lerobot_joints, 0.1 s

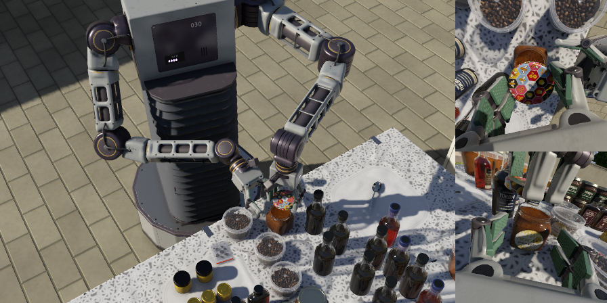R joints 27 14 -64 98 143 50 69, 612 114 50, 92 30 -23, 31 -95 0, 82. L joints 84 33 -86 81 -96 90 3, 649 148 120, 1 1 -100, -71 -70 -1, 71. Torso joints 266. Camera 1561 -265 1419, -65 17 -74, 29 95 -4
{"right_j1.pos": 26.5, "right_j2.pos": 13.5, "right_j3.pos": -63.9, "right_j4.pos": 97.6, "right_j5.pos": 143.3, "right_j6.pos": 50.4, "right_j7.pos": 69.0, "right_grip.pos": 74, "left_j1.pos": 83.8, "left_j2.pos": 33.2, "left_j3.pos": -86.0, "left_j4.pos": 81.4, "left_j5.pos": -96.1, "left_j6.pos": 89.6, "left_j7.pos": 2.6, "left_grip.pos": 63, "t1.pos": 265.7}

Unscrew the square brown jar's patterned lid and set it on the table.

{"right_j1.pos": 24.2, "right_j2.pos": 17.5, "right_j3.pos": -64.8, "right_j4.pos": 105.8, "right_j5.pos": 143.3, "right_j6.pos": 54.3, "right_j7.pos": 67.7, "right_grip.pos": 74, "left_j1.pos": 82.9, "left_j2.pos": 39.9, "left_j3.pos": -85.9, "left_j4.pos": 87.5, "left_j5.pos": -95.6, "left_j6.pos": 89.2, "left_j7.pos": 1.6, "left_grip.pos": 55, "t1.pos": 266.0}
